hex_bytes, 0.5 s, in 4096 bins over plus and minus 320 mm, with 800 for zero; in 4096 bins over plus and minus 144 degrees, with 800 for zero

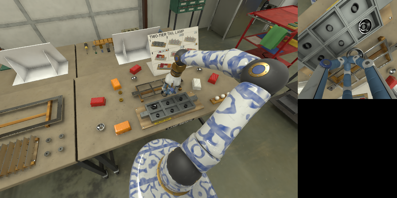R 120 597 517, -15 99 0, -71 -11 69, 0, tips 0 -7 145, 8 5 146, -6 3 145. Base. Camera 1547, 0 79 61, 100 0 0

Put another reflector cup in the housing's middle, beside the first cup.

7E373B89980F80D7D1FFF8008008008017F98007FA809807800800800
